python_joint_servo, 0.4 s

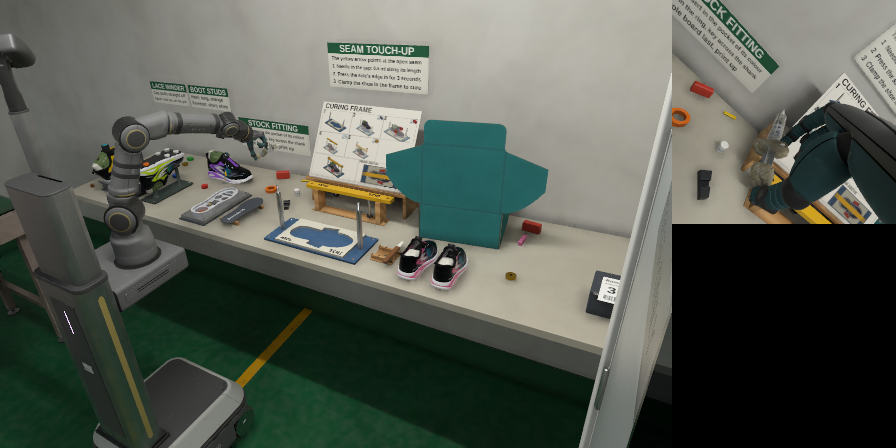R joints 55 11 34 96 24 28 -38, 561 -153 271, 26 0 -97, 97 -4 26, 33, tips 13 7 104, 13 68 105, 6 36 60. Torso joints 502. Base. Camera -767 -1344 922, 73 49 -48, 52 -85 -7
arm.servo_j([0.966, 0.199, 0.601, 1.669, 0.424, 0.491, -0.672])
arm.gripper.move(0.033)
arm.move_thumb(0.013, 0.007, 0.104)
arm.move_index(0.013, 0.068, 0.105)
arm.move_middle(0.006, 0.036, 0.060)
torso.move(0.502)
base.move(0.000, 0.000, 0.000)

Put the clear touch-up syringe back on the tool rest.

arm.servo_j([0.965, 0.199, 0.602, 1.673, 0.425, 0.487, -0.671])
arm.gripper.move(0.030)
arm.move_thumb(0.013, 0.009, 0.104)
arm.move_index(0.013, 0.067, 0.105)
arm.move_middle(0.005, 0.036, 0.059)
